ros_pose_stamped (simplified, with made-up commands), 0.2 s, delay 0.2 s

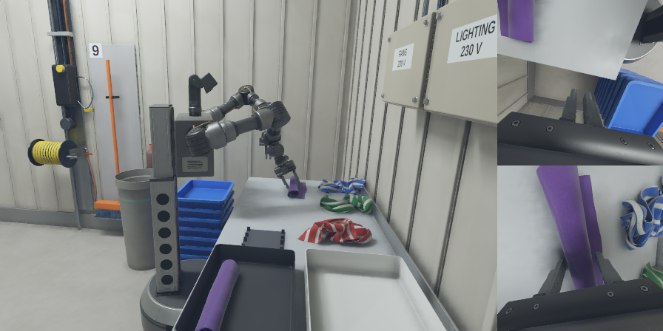R 565 -32 30, 46 -14 -88, 84 -26 48, 56. L 476 204 127, 0 0 -100, -96 29 0, 13. Base. Camera 72 -1623 558, 15 96 -25, 99 -15 1
right_pose: {position: {x: 0.5651, y: -0.0320, z: 0.0299}, orientation: {x: 0.779, y: 0.575, z: 0.150, w: 0.200}}
right_gripper: {position: 0.0560}
left_pose: {position: {x: 0.4756, y: 0.2043, z: 0.1269}, orientation: {x: 0.594, y: -0.804, z: 0.000, w: 0.001}}
left_gripper: {position: 0.0126}
base: {forward: 0.0000, left: 0.0000, turn_left: 0.000}

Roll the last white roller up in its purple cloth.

right_pose: {position: {x: 0.5650, y: -0.0318, z: 0.0298}, orientation: {x: 0.779, y: 0.575, z: 0.150, w: 0.200}}
right_gripper: {position: 0.0520}
left_pose: {position: {x: 0.4757, y: 0.2043, z: 0.1267}, orientation: {x: 0.594, y: -0.804, z: -0.001, w: 0.000}}
